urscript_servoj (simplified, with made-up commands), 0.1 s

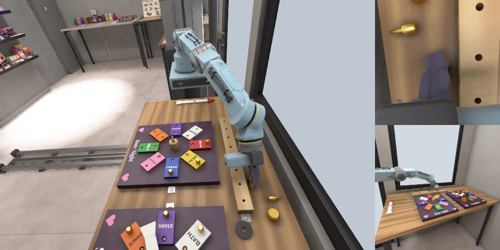R joints -11 83 17 26 -42 44 9, 874 188 8, 57 6 -82, 10 -99 0, 0. Torso joints 511. Base. Camera 1169 35 471, -78 -6 -62, 1 99 -10
servoj([-0.1857, 1.4570, 0.3035, 0.4568, -0.7286, 0.7660, 0.1526])
rq_move(255)
set_torso([0.511])
set_base([0.000, 0.000, 0.0000])

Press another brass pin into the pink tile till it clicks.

servoj([-0.1930, 1.4669, 0.3052, 0.4296, -0.7273, 0.7862, 0.1391])
rq_move(253)
